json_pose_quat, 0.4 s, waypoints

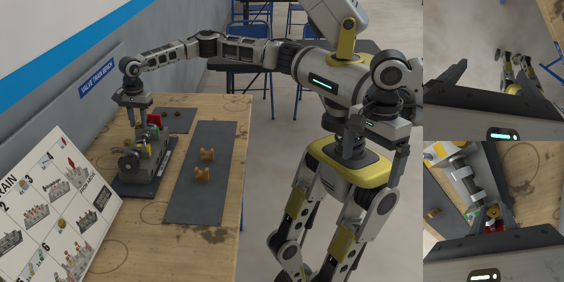R 528 -440 128, 0 -1 -100, 73 -69 0, 33. L 257 311 292, 0 0 -100, 0 -100 0, 110. Base. Camera 833 748 745, -38 -77 -50, -89 46 -4
{"right": {"position": [0.528, -0.440, 0.128], "rotation": [0.002, 0.919, 0.395, -0.001], "gripper": 0.033}, "left": {"position": [0.257, 0.311, 0.292], "rotation": [0.000, -1.000, 0.000, 0.000], "gripper": 0.110}, "base": [0.000, 0.000, 0.000]}

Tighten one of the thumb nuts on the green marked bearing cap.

{"right": {"position": [0.528, -0.441, 0.128], "rotation": [0.003, 0.687, 0.726, 0.000], "gripper": 0.038}}
